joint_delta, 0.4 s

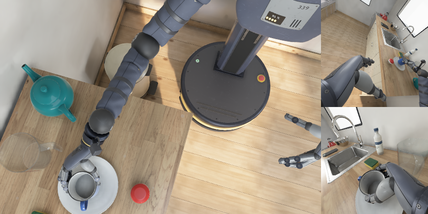R joints 35 29 -3 74 15 -52 77, 738 -439 1008, 68 36 -64, 47 -88 0, 75, tips 15 3 125, 21 93 125, 4 93 125, -13 90 122, -27 90 109. L joints 40 39 -21 133 61 -81 99, 466 74 1179, 1 -88 -47, -95 -17 28, 96, tips 15 12 123, 21 -106 124, 4 -106 125, -13 -107 122, -28 -104 102. Torso joints 758. Camera 672 -219 1990, -23 -6 -97, -28 96 1

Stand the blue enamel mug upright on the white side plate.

R494496501491496515501485t500529498i500483500m500493499r500495500l500500501
